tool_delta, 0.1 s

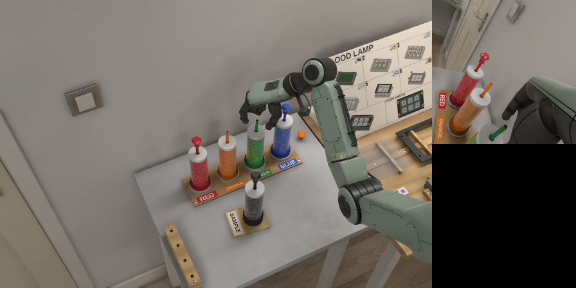R 93 1128 957, -11 99 2, -96 -11 26, 30, tips 20 22 149, 19 91 151, 8 52 90, -13 48 80. Camera 1339, -2 79 61, 100 2 0

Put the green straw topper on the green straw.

R500502480500500500499t500500500i500500500m500500500r500500500
